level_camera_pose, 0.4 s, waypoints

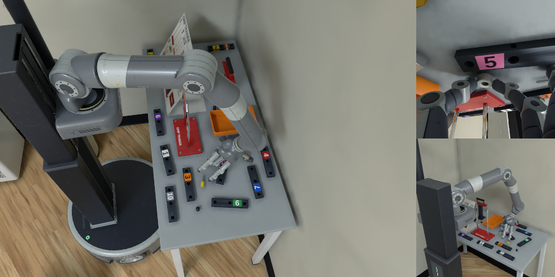R 68 1212 703, -46 86 22, -44 0 -90, 24, tips 0 -27 176, 30 107 170, 0 21 177, -30 100 175. Base. Camera 1981, 2 84 55, 100 -3 0
R517803426454586522456500410024t500500500i500500500m500500500r500500500 B500500500

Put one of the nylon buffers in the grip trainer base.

R515788427453586521459500409010t500504499i500493503m500497499r500502498
